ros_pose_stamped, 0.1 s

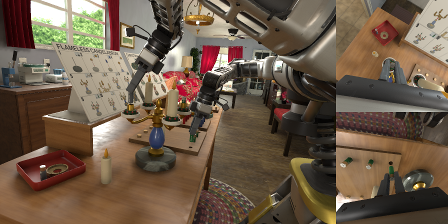R 347 -163 89, 24 11 -96, -40 91 0, 14. L 498 53 261, 47 17 -87, 34 -94 0, 13. Base. Camera 186 566 340, 34 -91 -24, -93 -36 7
right_pose: {position: {x: 0.3471, y: -0.1633, z: 0.0887}, orientation: {x: -0.205, y: 0.970, z: 0.028, w: 0.129}}
right_gripper: {position: 0.0136}
left_pose: {position: {x: 0.4983, y: 0.0526, z: 0.2613}, orientation: {x: -0.951, y: -0.169, z: -0.255, w: 0.046}}
left_gripper: {position: 0.0127}
base: {forward: 0.0000, left: 0.0000, turn_left: 0.000}

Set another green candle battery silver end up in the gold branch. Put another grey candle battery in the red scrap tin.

right_pose: {position: {x: 0.3492, y: -0.1624, z: 0.1378}, orientation: {x: -0.205, y: 0.970, z: 0.028, w: 0.128}}
right_gripper: {position: 0.0000}
left_pose: {position: {x: 0.5038, y: 0.0582, z: 0.2867}, orientation: {x: -0.951, y: -0.169, z: -0.255, w: 0.046}}
left_gripper: {position: 0.0000}
base: {forward: 0.0001, left: 0.0000, turn_left: 0.000}
